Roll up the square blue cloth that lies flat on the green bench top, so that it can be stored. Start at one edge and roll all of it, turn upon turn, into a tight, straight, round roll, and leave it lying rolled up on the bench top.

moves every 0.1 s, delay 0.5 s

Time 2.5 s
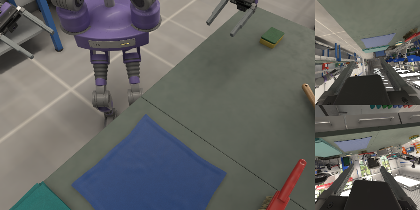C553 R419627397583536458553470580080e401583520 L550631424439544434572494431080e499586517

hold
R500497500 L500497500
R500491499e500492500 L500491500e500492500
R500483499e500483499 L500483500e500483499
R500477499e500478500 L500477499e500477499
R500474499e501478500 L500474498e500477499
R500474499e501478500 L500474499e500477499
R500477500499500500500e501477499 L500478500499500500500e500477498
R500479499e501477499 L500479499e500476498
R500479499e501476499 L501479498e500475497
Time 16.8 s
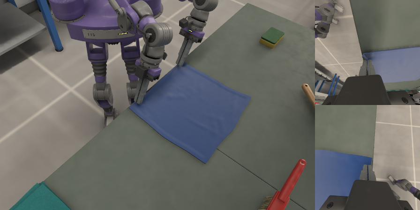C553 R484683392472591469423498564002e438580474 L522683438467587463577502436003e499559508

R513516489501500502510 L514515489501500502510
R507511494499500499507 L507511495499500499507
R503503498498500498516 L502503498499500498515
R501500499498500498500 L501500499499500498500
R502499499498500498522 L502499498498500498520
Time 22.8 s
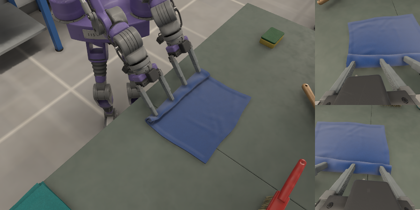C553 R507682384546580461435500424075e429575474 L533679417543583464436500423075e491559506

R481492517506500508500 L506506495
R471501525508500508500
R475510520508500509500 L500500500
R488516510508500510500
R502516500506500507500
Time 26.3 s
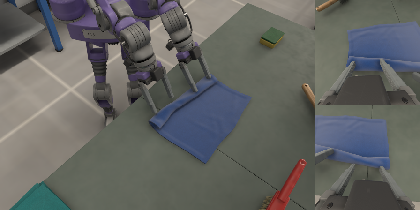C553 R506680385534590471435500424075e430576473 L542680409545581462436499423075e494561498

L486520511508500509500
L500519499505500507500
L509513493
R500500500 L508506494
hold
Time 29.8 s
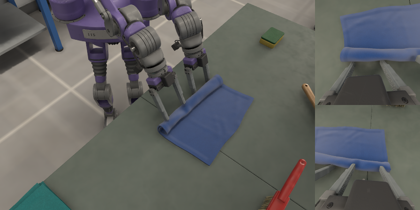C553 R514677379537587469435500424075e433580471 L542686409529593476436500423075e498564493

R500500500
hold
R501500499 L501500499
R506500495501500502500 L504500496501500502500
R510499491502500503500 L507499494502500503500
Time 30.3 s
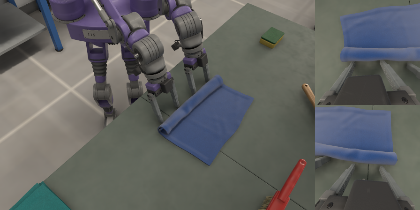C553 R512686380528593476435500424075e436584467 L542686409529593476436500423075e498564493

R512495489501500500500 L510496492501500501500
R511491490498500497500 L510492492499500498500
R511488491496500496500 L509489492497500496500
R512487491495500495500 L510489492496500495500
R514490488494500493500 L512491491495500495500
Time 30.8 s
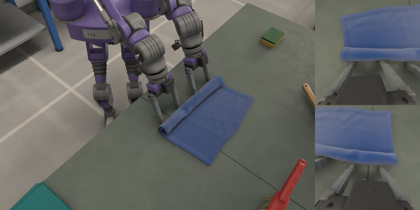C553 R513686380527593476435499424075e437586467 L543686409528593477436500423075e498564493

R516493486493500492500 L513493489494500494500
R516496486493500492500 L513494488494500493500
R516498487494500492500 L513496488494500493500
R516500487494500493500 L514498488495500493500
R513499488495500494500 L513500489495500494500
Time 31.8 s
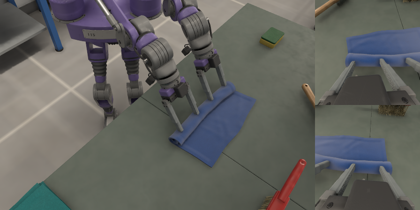C553 R528679367543582463435500424075e440590464 L555679399541584465436500423075e500565491

R489527509509500511500 L499499500
R502525498 L497493502502500502500
R509515492502500502500 L491487507504500505500
R508506494 L478491519506500506500
L467501529507500507500
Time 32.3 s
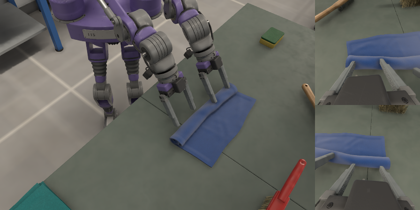C553 R523676372537587468436500423075e438587466 L557679397544582463436499423075e500566490

L469516526507500509500
L480527517507500509500
L496525503505500506500
L508515493
L508506494
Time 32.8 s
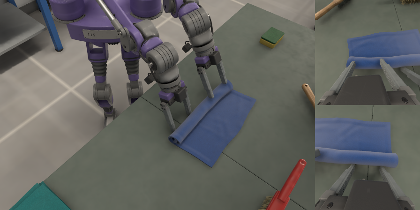C553 R522686372529593476436500423075e442594462 L552676401539586468436500423075e498563495

L503502498
hold
hold
R500500500501500502500 L506499495501500501500
R500499500502500503500 L511499490502500503500
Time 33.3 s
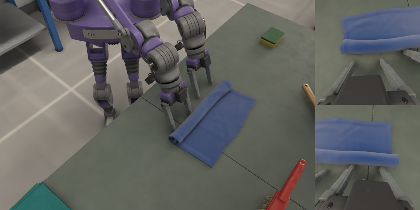C553 R523686372529593476436500423075e442595462 L545685407529593476436500423075e499564492

R503500497502500502500 L512500490
R507500494 L511499491
R509495492499500499500 L510494492499500498500
R510489492497500497500 L510489491498500497500
R511487491496500496500 L511487491496500496500
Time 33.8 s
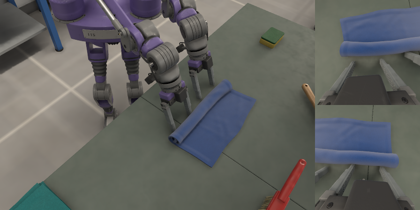C553 R522686372528593476436499423075e443595462 L547686406528593477436500423075e500565490

R513487490496500495500 L513488490495500495500
R515490488495500493500 L514490488494500493500
R516492486493500491500 L516492486493500491500
R516495485493500492500 L516495485493500491500
R516497486493500493500 L517497485494500492500
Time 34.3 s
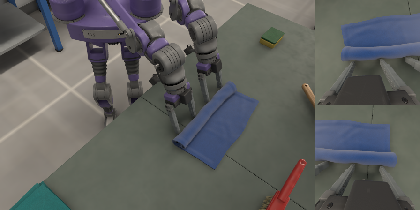C553 R526683369528593476436499423075e445599461 L553683401528593477436500423075e502567488

R516500486494500493500 L517500486494500493500
R514502488495500493500 L514501489495500495500
R508503492496500496500 L504493496499500499500
R503502498 L494485506504500504500
L478490519507500508500
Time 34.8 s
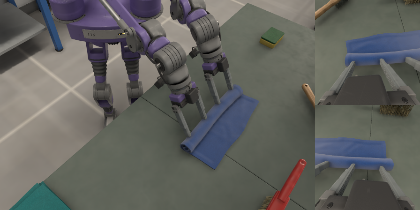C553 R534678362539586467436500423075e445600460 L560678394540586467436500423075e502567488

L469502527508500509500
L475519521508500510500
R500499500501500500500 L488531509508500510500
R497491502503500502500 L503527497506500507500
R491484507505500506500 L510516492
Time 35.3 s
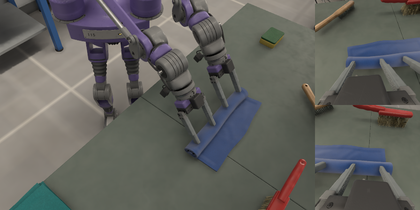C553 R540679357546580461436499423075e446603459 L565675391543583464436500423075e503567488

R478489519506500508500 L508506494
R467501529508500509500
R467518527509500510500
R477530519509500510500
R494527505506500507500
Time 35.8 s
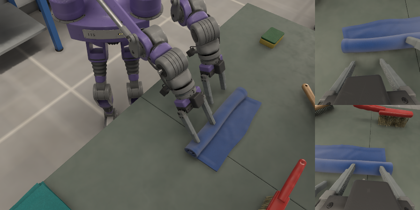C553 R539678358545581462436500423075e446603459 L556684398529593476436500423075e503568486

R506516494
R507507494
hold
hold
hold
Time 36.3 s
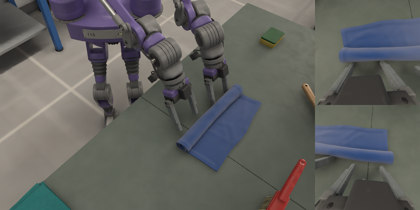C553 R526681369531591474436500423075e443596462 L558686397529593476436500423075e505570484

hold
R508500493501500502500 L504499496501500502500
R515498488502500503500 L508498493502500503500
R516494488500500500500 L510496492501500501500
R512490489498500497500 L509492492499500498500
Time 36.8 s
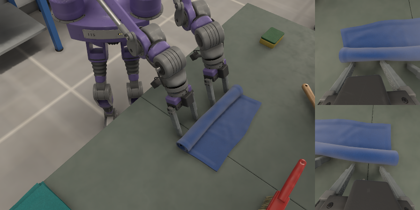C553 R527686368528593476436500423075e445601460 L558686397529593476436500423075e505570484

R510486490496500496500 L508488493497500496500
R512486489495500495500 L509488492496500496500
R515489488494500493500 L511490491496500495500
R517492486493500491500 L513492490495500494500
R517495485493500491500 L513493488495500494500
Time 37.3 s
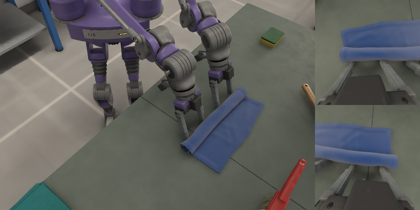C553 R533684363527593477436500423075e449610457 L561684394527594477436500423075e506571483

R517497485494500492500 L513495488494500493500
R517500485494500493500 L514497488494500493500
R514501488494500494500 L514499489494500493500
R505494496498500498500 L509500493496500495500
R494486505503500503500 L503501498
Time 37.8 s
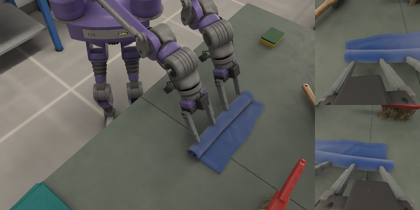C553 R540678357538587468436500423075e450613457 L567679389535589471436500423075e506570484

R479490518505500506500
R468502527506500508500
R474519522507500509500
R488531510508500509500 L499499500501500501500
R503528498 L497493502502500503500
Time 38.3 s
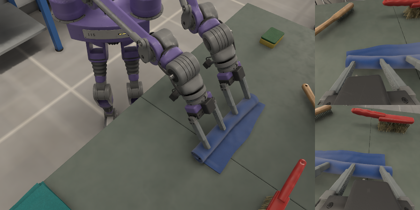C553 R546676352545581462436500423075e451618455 L573678384544582463436499423075e507572482

R510517491502500502500 L492487507504500505500
R507507494 L478491519506500506500
L467502528507500507500
L469518525507500509500
L481531515507500509500
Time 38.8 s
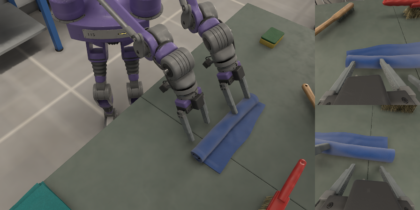C553 R536683361533590472436500423075e449609457 L572677384543583464436500423075e507572482

L498528502505500506500
L508516494
L507506494
hold
hold
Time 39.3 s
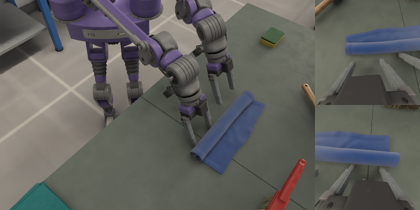C553 R538686359532591473436500423075e452620455 L560679395532591473436500423075e503567487

hold
R497499495 L508500493498500498500
R494499491 L514499488496500496500
R498500490499500499500 L514500488496500495500
R506499492497500497500 L510499491497500496500
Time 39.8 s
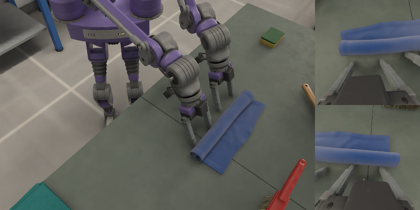C553 R538686359532591473436500423075e451620455 L561686393529593476436500423075e507571482

R510494492496500496500 L510494492496500496500
R511488491495500495500 L511488492495500494500
R512486490494500493500 L512486491494500493500
R513485489493500491500 L512486489493500492500
R515488487493500491500 L515488487493500491500
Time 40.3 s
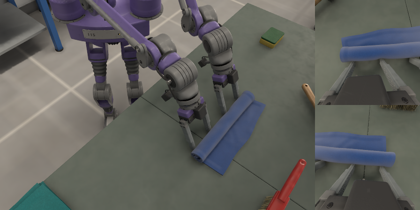C553 R538686355533590472436500423075e451623454 L566686389534590472436500423075e508573480

R517490486492500491500 L516490486492500490500
R519494485491500489500 L518494485491500489500
R518496485490500488500 L518496485490500488500
R516500485491500489500 L516500486491500489500
R515503487491500490500 L515502487492500490500
